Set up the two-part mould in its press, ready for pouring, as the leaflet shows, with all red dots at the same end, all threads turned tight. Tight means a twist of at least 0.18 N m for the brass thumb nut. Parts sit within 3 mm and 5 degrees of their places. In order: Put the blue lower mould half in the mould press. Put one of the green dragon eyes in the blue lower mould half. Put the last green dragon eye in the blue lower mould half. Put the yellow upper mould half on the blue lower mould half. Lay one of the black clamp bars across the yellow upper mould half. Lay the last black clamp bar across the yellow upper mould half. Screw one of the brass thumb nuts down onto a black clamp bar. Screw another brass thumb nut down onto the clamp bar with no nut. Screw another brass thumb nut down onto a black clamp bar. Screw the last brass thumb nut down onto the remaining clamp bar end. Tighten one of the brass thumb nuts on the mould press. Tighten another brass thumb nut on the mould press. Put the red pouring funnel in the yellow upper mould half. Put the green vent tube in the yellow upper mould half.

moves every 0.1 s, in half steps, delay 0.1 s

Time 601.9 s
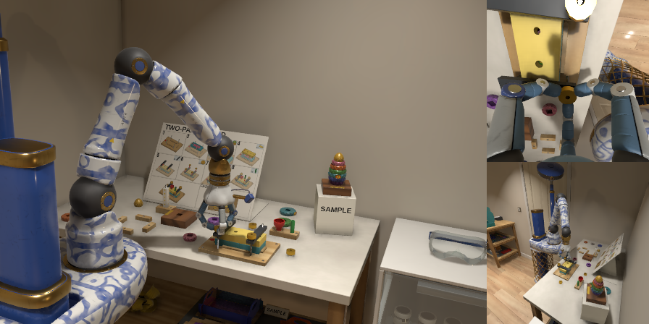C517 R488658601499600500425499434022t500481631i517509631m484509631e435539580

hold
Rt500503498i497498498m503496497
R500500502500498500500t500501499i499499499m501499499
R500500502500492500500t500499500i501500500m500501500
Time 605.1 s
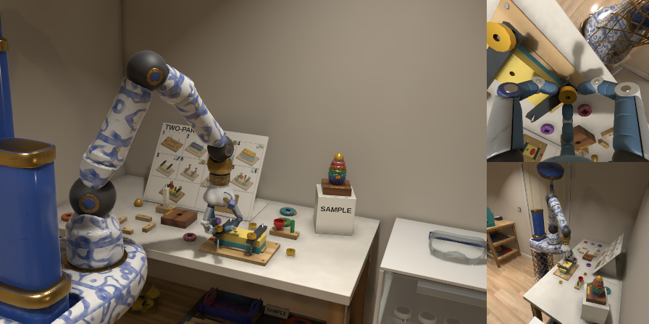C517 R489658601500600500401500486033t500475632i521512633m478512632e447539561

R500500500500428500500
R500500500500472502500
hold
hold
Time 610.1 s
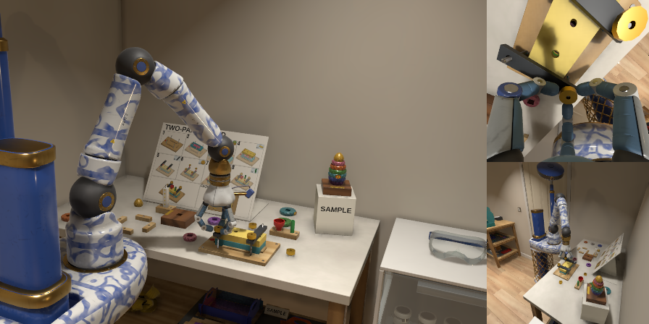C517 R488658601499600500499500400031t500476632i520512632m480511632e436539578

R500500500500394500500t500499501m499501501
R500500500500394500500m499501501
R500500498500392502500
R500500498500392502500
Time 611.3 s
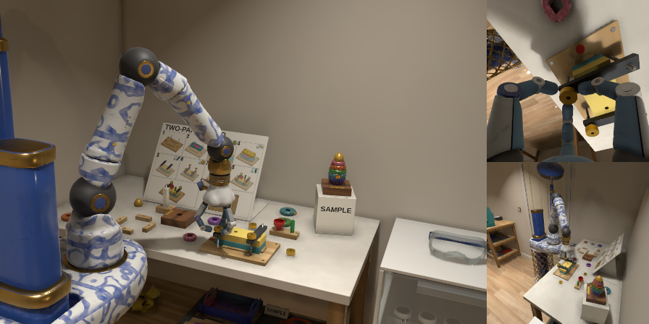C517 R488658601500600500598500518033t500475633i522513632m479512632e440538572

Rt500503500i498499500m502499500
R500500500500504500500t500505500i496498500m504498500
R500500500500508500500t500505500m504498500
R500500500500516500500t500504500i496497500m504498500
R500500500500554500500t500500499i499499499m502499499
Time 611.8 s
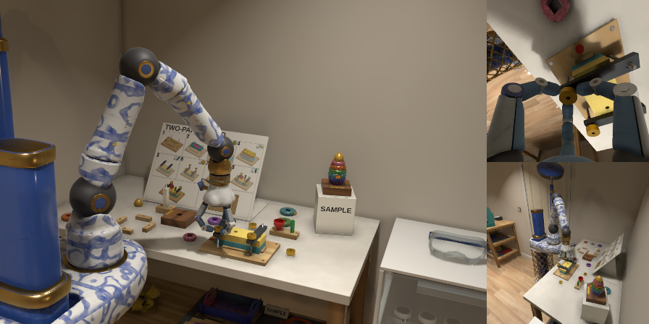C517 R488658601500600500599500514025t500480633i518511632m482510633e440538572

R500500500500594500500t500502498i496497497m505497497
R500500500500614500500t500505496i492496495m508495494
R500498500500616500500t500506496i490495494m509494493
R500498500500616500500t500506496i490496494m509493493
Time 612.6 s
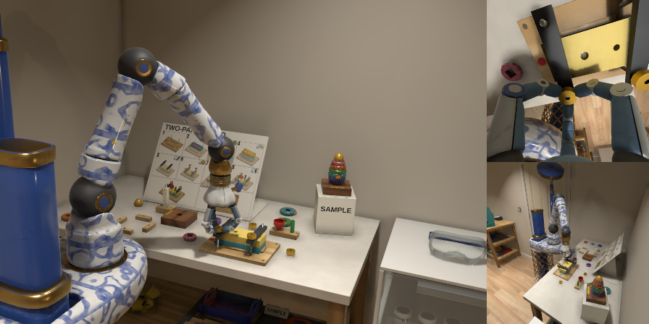C517 R488659601499600501508501400021t500481631i516509631m484509631e437539577

R500498500498616500500t500505497
R500498500500616500500i493497496m507495496
R500498500500610498500t500504498m506495496
R500498500500570498500
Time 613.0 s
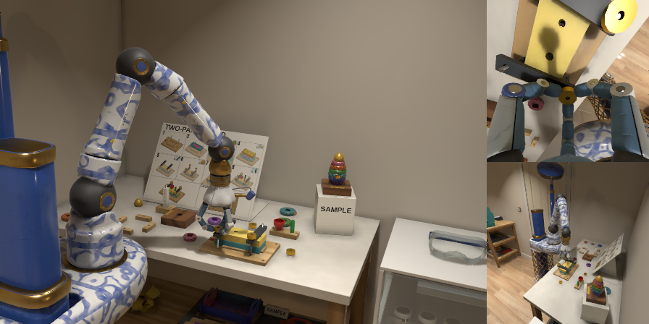C517 R488659601499600501439500421021t500481631i516509631m484509632e435539580

R500498500500528500500i494498497m506495496
Rm505495496
Rt500502499i497500499m503497498
Rt500501499i498500499m502497498
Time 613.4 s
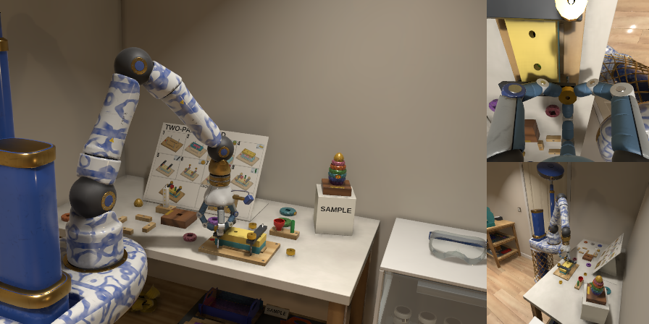C517 R488659601499600501423500436021t500481632i516509631m484509632e434539581

Rt500501500i499500500m501499500
R500500500500502500500t500500499i500500499m500500499
Rt500499500i501500500m499501500
Rt500498500i501501500
Rt500497500i502501500m498501500
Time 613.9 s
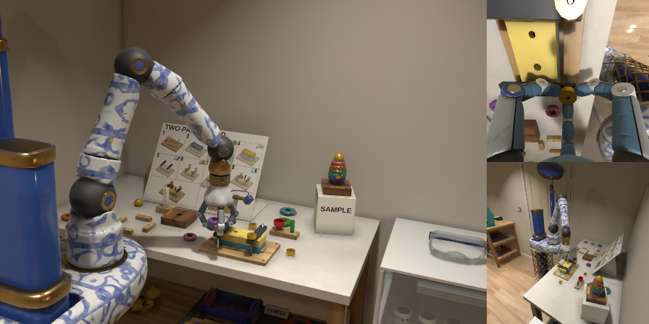C517 R488659601499600501423500437025t500479632i518510632m482510632e434539581

R500496500t500494500i505503500m495503500
R500482500500498500500t500494500i506504500m494504500
R502466500500492498500i505503501
R512454499505470488500t500498501
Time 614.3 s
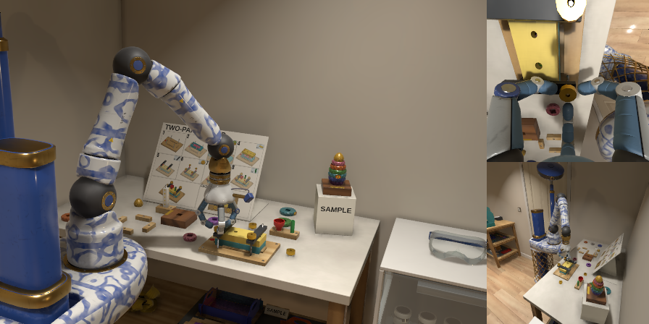C517 R489655601500600501424501435038t500473632i523513632m477514632e433538579

R526450498509448477500
R540460496510434465500m499500500
R547476499510428454500
R549490500502426450500
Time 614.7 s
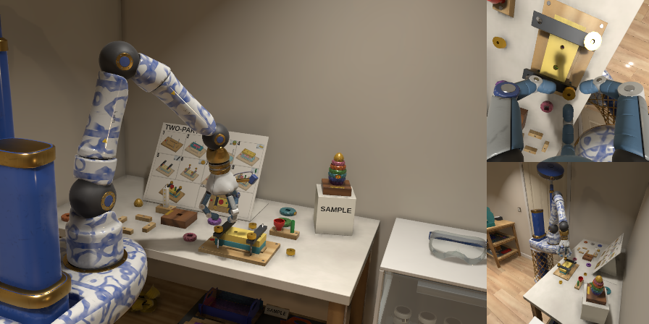C517 R497647601521597512462520410040t500472633i524514633m476514632e427534568

R551496498494426450500
R551502498485424454500
R551504498474424461500
R551506498466422469500
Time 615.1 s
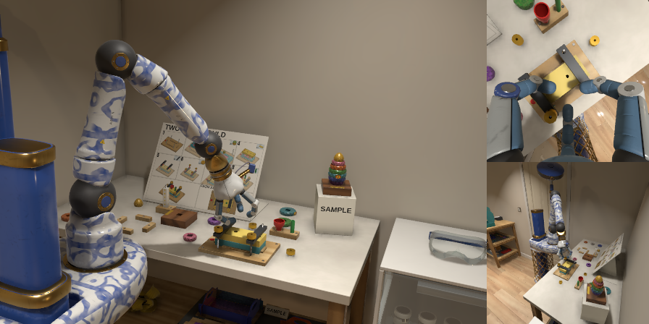C517 R510647601543588521529509405040t500472633i524514633m475514632e429534566

R551506500461420475500
R551508500459422477500
R551508500457422477500
R551508500457422477500
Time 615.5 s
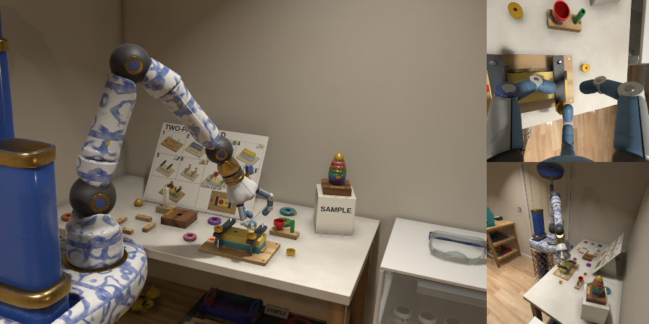C517 R519648601546587520570479432040t500472633i524514633m475514632e437537567

R551510500456422480500
R552512502454422490500
R552514502454424505500
R554518501455426519500
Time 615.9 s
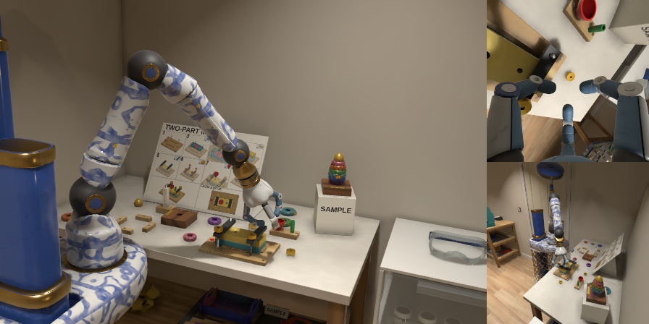C517 R530650601540590517591461491040t500472633i524514633m475514632e449541567

R553520499458428529500
R550528502464430538500
R546536501471434540500
R535544502479440532500e589582503
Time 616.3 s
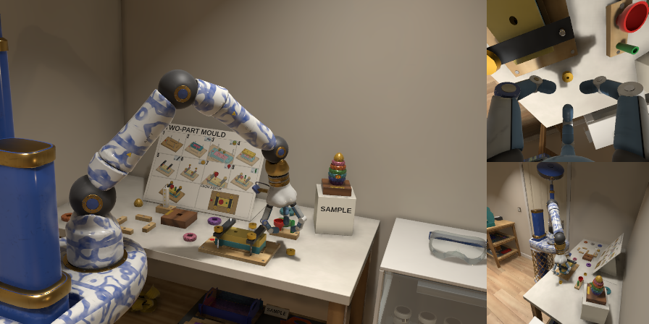C517 R541658601507600504586492551040t500472633i524514633m475514632e469555569

R521546501487452522500
R508540500495472512500
R502532501
R500516500
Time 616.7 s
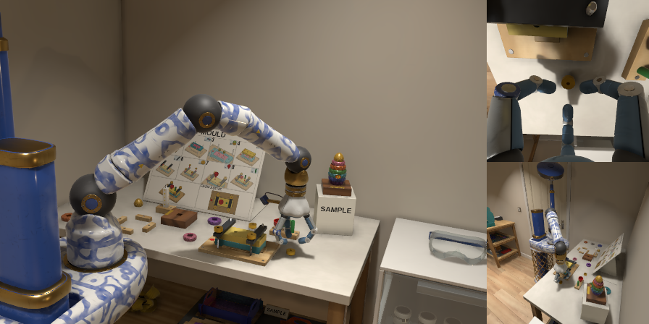C517 R543665601499600500575501566040t500472633i524514633m475514632e479565569

R500504500500500498500
hold
hold
R500510500
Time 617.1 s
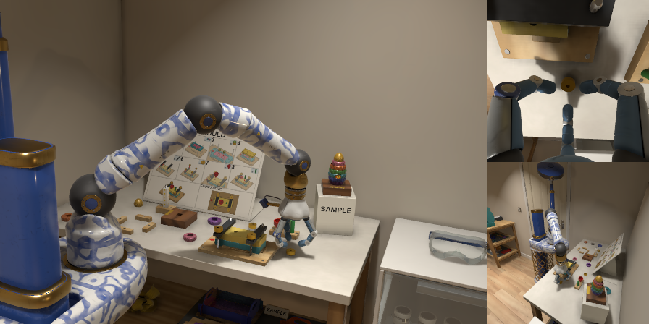C517 R543666601500600500575500566040t500472633i524514633m475514632e479566569

R500522500
R500530500
R500532500
R500526500
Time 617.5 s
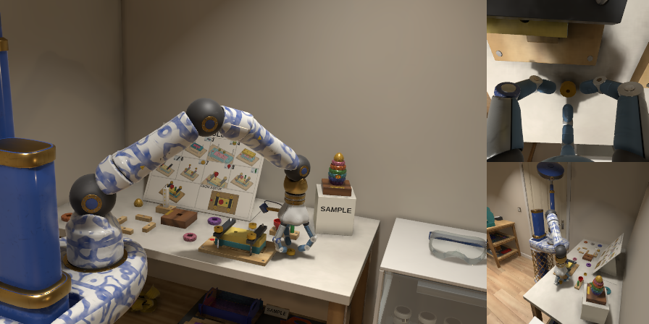C517 R543671601500600500575500566040t500472633i524514633m475514632e481568570

R498516500
R498508500
R500502500
hold
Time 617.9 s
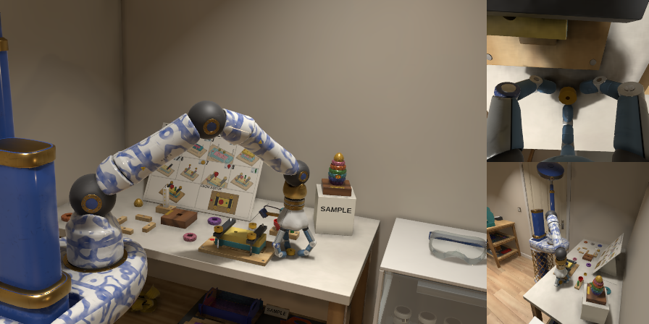C517 R543674601500600500575500566040t500472633i524514633m475514632e481569570

hold
Rt500503500i497499500m502499500
Rt500506500i496498500m504498500
Ri496498500
Rt500504500i496497500m504498500
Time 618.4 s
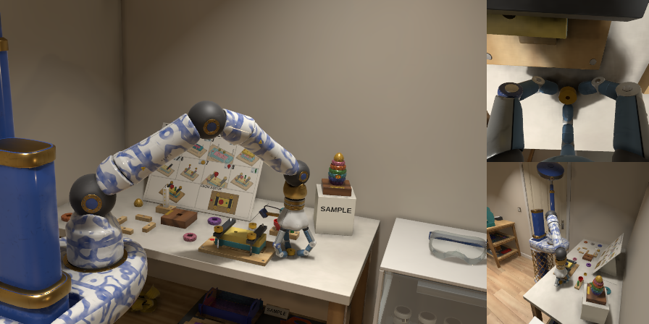C517 R543674601500600500575500566032t500477633i521512633m478513632e481569570

Rt500503500i496497500m504498500
Ri496498500m504498501
Rt500503500i495498500m504498501
Rt500503500i495498500m504497500
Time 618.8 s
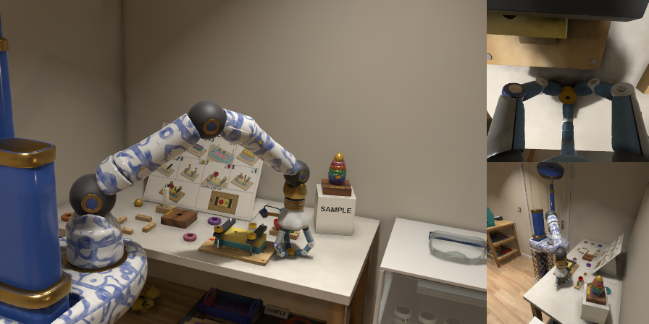C517 R543673601500600500575500566023t500480633i517510633m483510633e481569570

Rt500500499i499499499m502499499
Rt500502498i496498497m504498497
Rt500504497i494496495m507496495
Rt500504497
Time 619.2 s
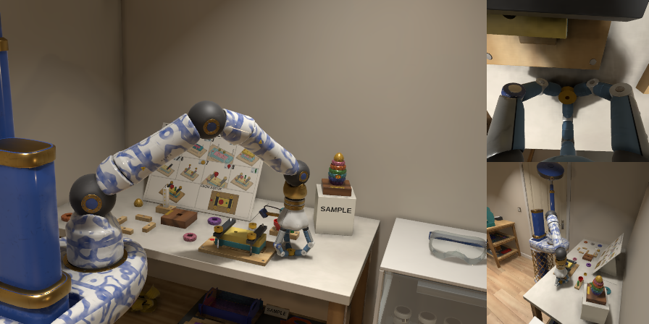C517 R543674601500600500575500566022t500480632i516509632m483509632e481569570

Rm506497496
Ri495497497
hold
hold
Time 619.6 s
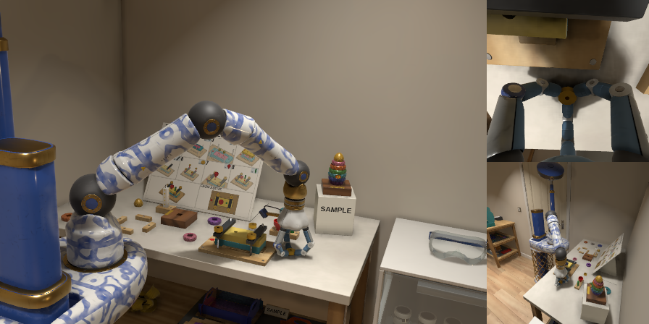C517 R543674601500600500575500566022t500480632i516509632m484509632e481569570

R500486500
R500472500500496500500
R496460501501476496500
R494456501504452491500
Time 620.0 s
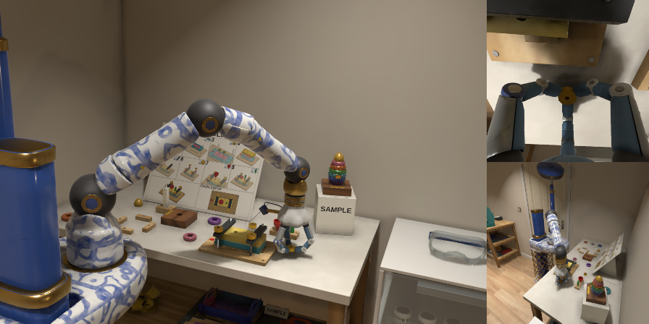C517 R543669601501600501571499571022t500480632i516509632m484509632e479566569

R489454505502432483500
R483458508501420479500
R478462511499412480500
R476466512494412485500
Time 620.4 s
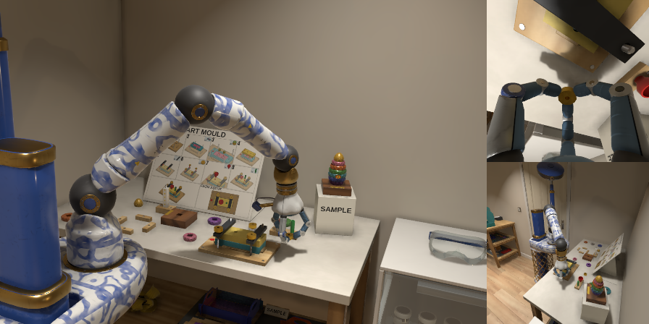C517 R540660603514599505521492597022t500480632i516509632m484509632e472557564

R476472512491412490500
R475476514488410493500
R473480515486408495500e491492473
R469482516486408495500e496494474
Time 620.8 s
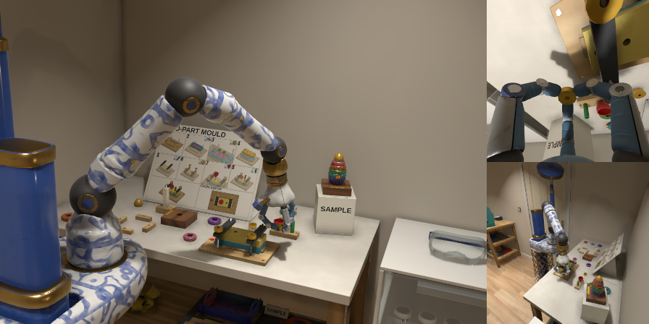C517 R534655606516598507457500590022t500480632i516509632m484509632e469553559

R469484518487410499500
R467484518486412503500
R468486520486414510500
R468488520485418514500
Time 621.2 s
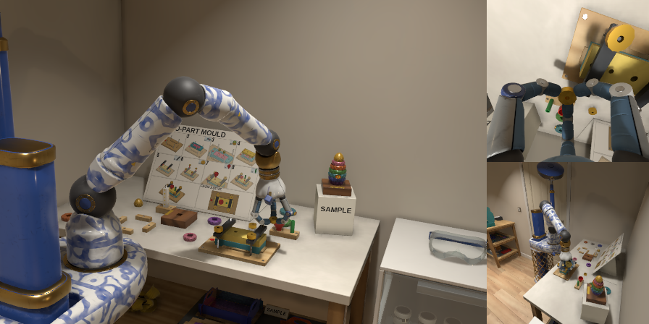C517 R527651610510599506411506545022t500480632i516509632m484509632e469553555

R470496520487430513500
R473504517493446512500
R482512511496466507500
R493514504499482502500
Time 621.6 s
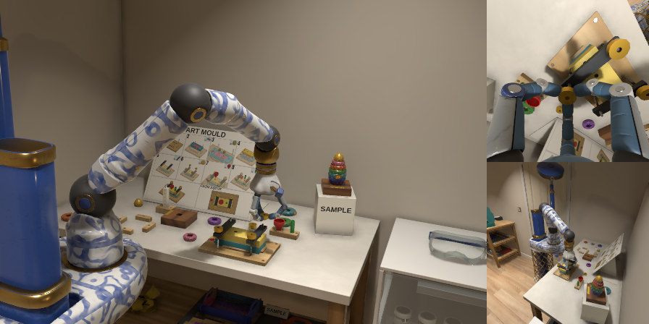C517 R522652613501600502400501505022t500480632i516509632m484509632e473557556

R496510501
hold
R500500500500500500500
hold
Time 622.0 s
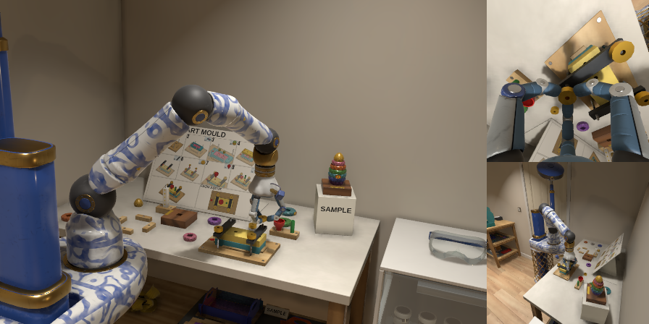C517 R521653613501600502400501502022t500480632i516509632m484509632e473557556

hold
R500500500
R500504500
R500508500
R500510500
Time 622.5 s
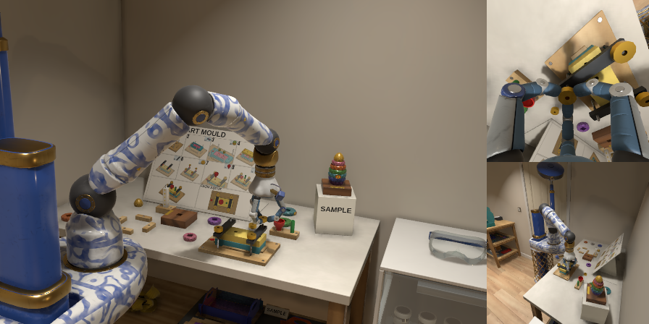C517 R521654613501600502400501502022t500480632i516509632m484509632e474558556

R500510500
R500512500
R500512500
R500508500
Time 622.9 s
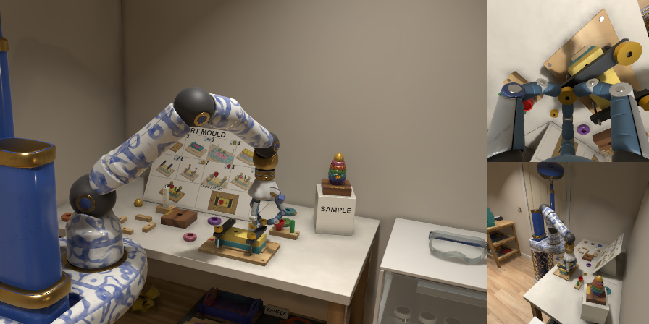C517 R521657613501600502400501502022t500480632i516509632m484509632e475558556

hold
Rt500503499i495496496m505497497
hold
R498500500498502500500i494496496
R500500500498534500500t500504498
R500498500498580500500m506497496
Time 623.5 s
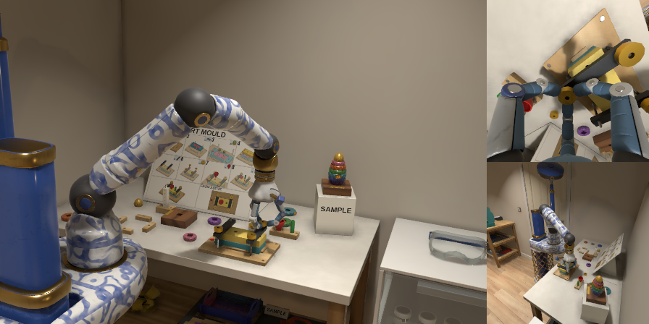C517 R521657613501600501400501505022t500480632i516508631m484509632e474558557

R500498500498610500500e488490526
R500498500500618500500i493497496m506496496
R500498500500618500500
R500498500500620500500
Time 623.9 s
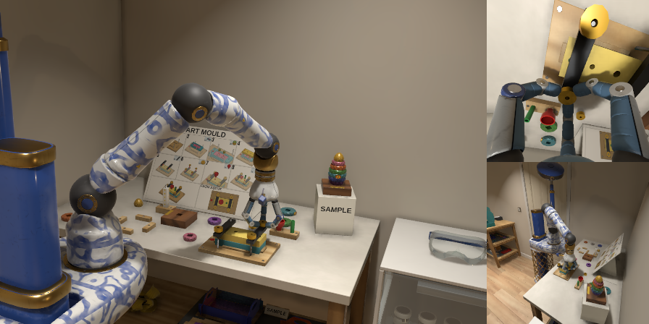C517 R521657613500600500433500574021t500480632i516508631m484509632e471556563

R500500500500620500500
R500498500500618500500
R500498500500618500500
R500500498500620500500
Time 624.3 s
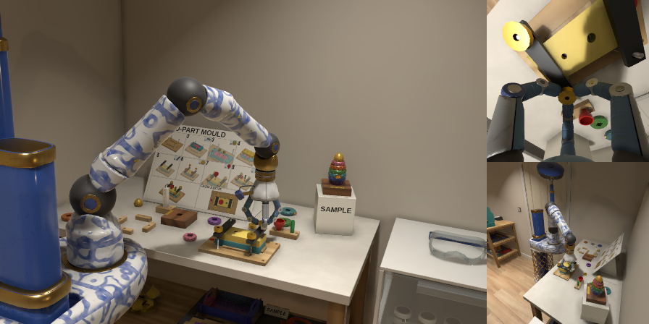C517 R521657613500600500513500599021t500480632i516508631m484509632e468554569

R500498498500618500500
R500498498500618500500e487496522
R500500498500620500500
R498498500500618500500
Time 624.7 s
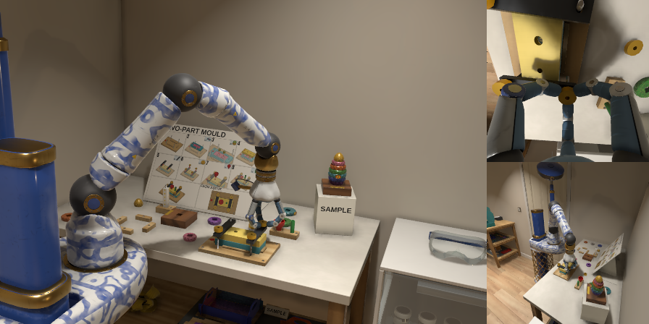C517 R521657613499600501584500554021t500480632i516508632m484510632e465553574

R498498500498618500500m505495497
R498500499498618499500
R498500500500618498500
R498498500500618498500e488498519
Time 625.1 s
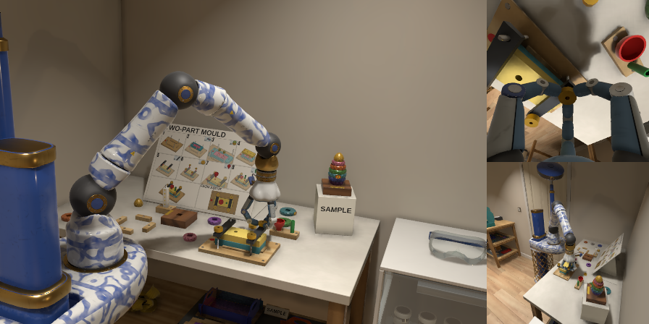C517 R521658613499600500596501471021t500480632i516508632m484509632e461552580

R498498500500620500500
R498500500500620500500
R498500500500618500500
R498500500500618498500
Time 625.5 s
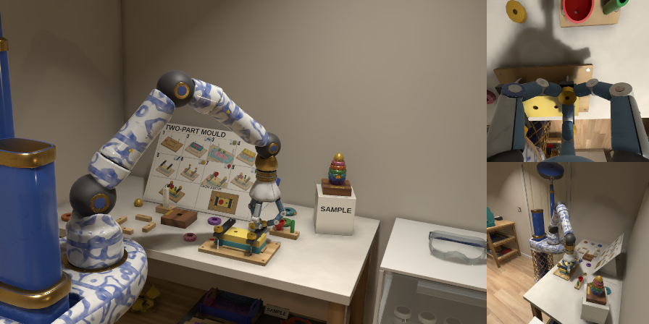C517 R521658613499600501539501408021t500480632i516508632m483509632e459553585

R498500500500618498500i494496497
R498498500498620500500
R498500500498618500500m505496497
R499500502500616500500e487506524
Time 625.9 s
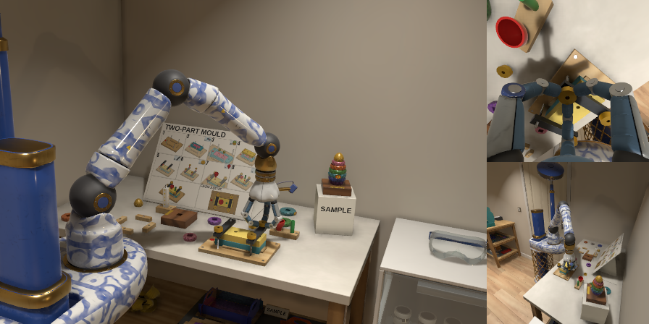C517 R521658613499600501455500411022t500480632i517508632m484509632e456554591

R500498500500584498500
R500500500500538500500t500503498i494497496m504496497
Rt500503499i495498497
Rm504497497
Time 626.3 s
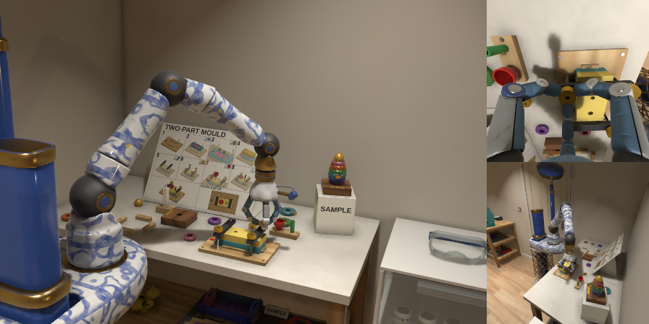C517 R521658613499600501418500443022t500480632i516508632m484509632e455554593

hold
hold
R500500502498498500500t500502499i497498498m503498498
R500500502498492500500t500501500i499499500m501499500
R500500500500472500500t500499500i501500500m499500500
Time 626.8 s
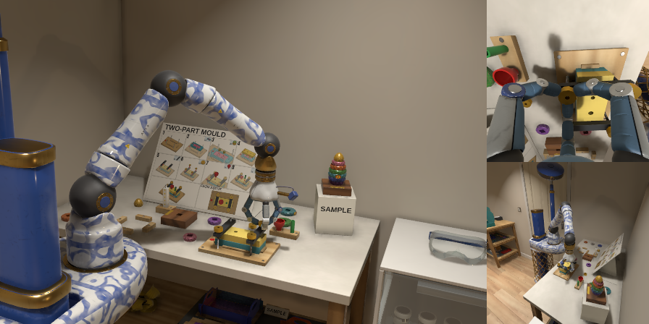C517 R521658613499600501419500442022t500480632i517509632m484509632e455554593

R500500500502448500500t500498500i501500500m499500500
R500500500500418500500t500497500i502501500m498501500
R500500500500394500500t500497500m498502500
R500498500500384500500t500497500i503501499m497502500
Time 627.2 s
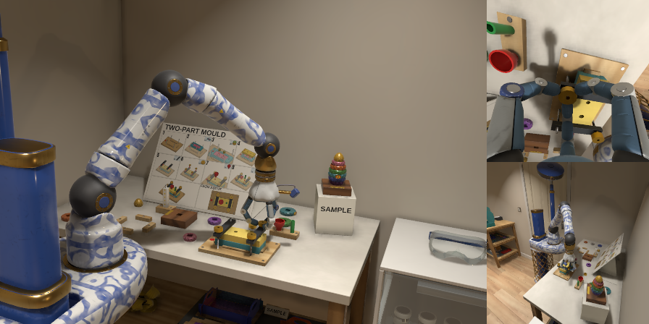C517 R521658613499600501463500407028t500477633i519510633m481510632e456553590

R500498500500380500500
R500500500500380500500i502502500m498501500
R500500500500382502500m499501500e519498469
R500500500500382502500m499501500
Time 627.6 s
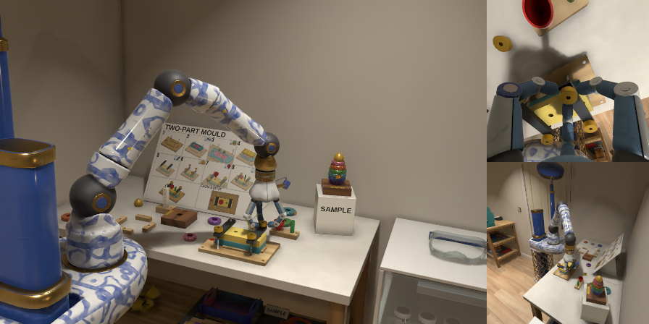C517 R521658613500600500538501407032t500475633i521511632m479512632e459552584

R502498500500382502500
R500500500500382502500
R500500500500380500500
R500500500502380500500
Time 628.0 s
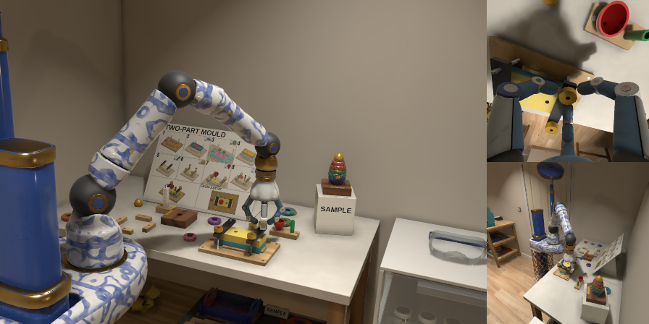C517 R521658613499600500595501469033t500475633i521512632m478512633e462552579

R498500500500382502500
R500500498500382502500
R500500500500382500500e517504469
R500500500500382500500
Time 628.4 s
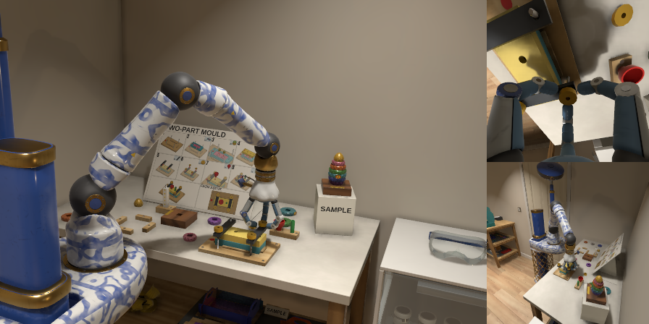C517 R521657613499600500585500553033t500475633i521512632m478512633e465553573

R500500500500382502500
R500500500500382502500
R500498500500380500500
R500500498500382500500
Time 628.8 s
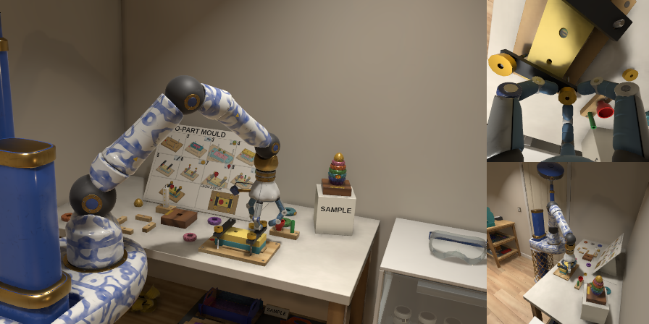C517 R521657613500600500515500599033t500475633i521512632m478512633e468554568

R500500500500382500500
R500500500500382500500e521514468
R500500500500382500500
R500500498500380502500
